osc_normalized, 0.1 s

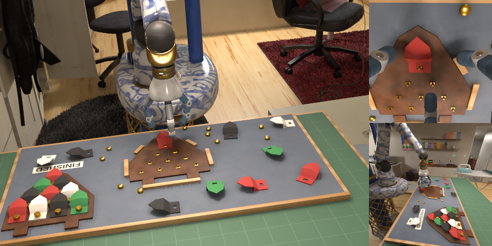R 409 10 71, 0 0 -100, 50 87 0, 77, tips 0 -54 146, 38 22 145, -36 21 144. Base. Camera 1541 -43 707, -87 7 -49, 12 99 -8

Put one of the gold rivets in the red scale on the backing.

[-0.035, 0.024, -0.010, 0.000, 0.000, 0.000, 0.20, 0.000, 0.017, 0.000, -0.024, -0.013, -0.027, 0.031, -0.014, -0.019, 0.000, 0.000, 0.000]
